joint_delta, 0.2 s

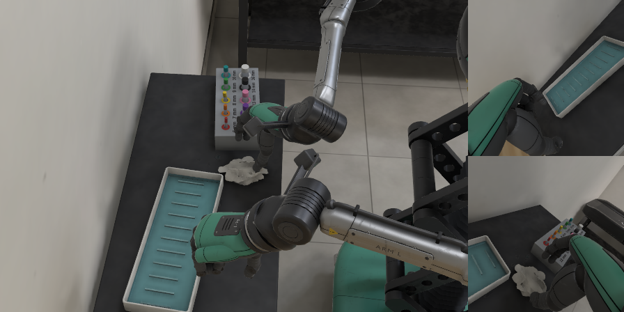R joints 78 -11 -96 74 -139 112 -31, 459 108 76, 28 4 -96, 46 -88 10, 58, tips 15 10 125, 23 83 125, 6 83 125, -10 40 66, -22 39 59. L joints 99 93 -100 111 84 -49 8, 464 401 156, 0 -1 -100, -98 21 0, 39, tips 15 -9 124, 15 -84 126, 7 -43 74, -10 -40 66, -21 -39 60. Torso joints 307. Base. Camera 385 897 960, 9 -65 -75, -99 -13 0

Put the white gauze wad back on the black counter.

R511504509517508515501500t500500500i500500500m500500500r500499499l501500499 L500500500500500500500499t500500500i499499500m500500500r500500499l500500500 B500500500
